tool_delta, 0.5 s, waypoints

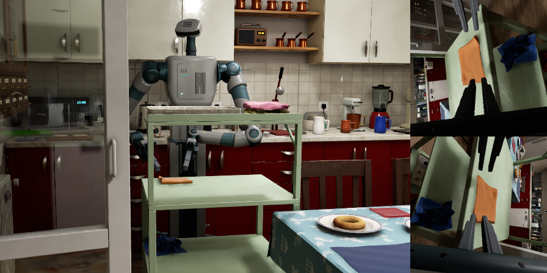R -246 451 2372, 54 52 -66, 11 -82 -56, 14. L -102 451 2401, -15 54 -83, -12 82 56, 14. Base. Camera 1301, 0 12 99, 100 -1 0

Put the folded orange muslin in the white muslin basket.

R501500495500500500500 L500500495500500500500 B500500500
